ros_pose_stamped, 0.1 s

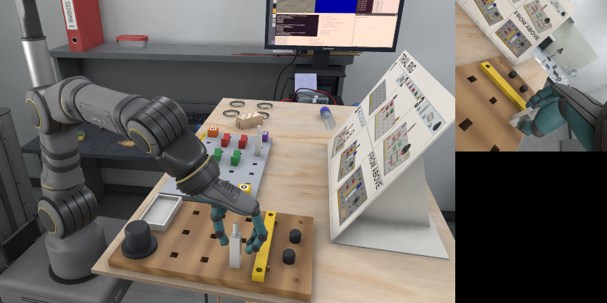R 487 -156 64, 0 0 -100, 100 1 0, 27, tips 13 20 104, 17 59 105, 3 59 106. Base. Camera 576 -591 438, -21 87 -44, 97 23 -1
pose: {position: {x: 0.4866, y: -0.1564, z: 0.0643}, orientation: {x: 0.703, y: 0.711, z: -0.001, w: 0.000}}
gripper: {position: 0.0266}
thumb: {thumb_x: 0.0131, thumb_y: 0.0200, thumb_z: 0.1044}
index: {index_x: 0.0175, index_y: 0.0592, index_z: 0.1054}
middle: {middle_x: 0.0034, middle_y: 0.0591, middle_z: 0.1057}
base: {forward: 0.0000, left: 0.0000, turn_left: 0.000}

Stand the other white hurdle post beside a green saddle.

pose: {position: {x: 0.4864, y: -0.1562, z: 0.0619}, orientation: {x: 0.703, y: 0.711, z: -0.002, w: 0.001}}
gripper: {position: 0.0268}
thumb: {thumb_x: 0.0132, thumb_y: 0.0197, thumb_z: 0.1045}
middle: {middle_x: 0.0035, middle_y: 0.0592, middle_z: 0.1057}
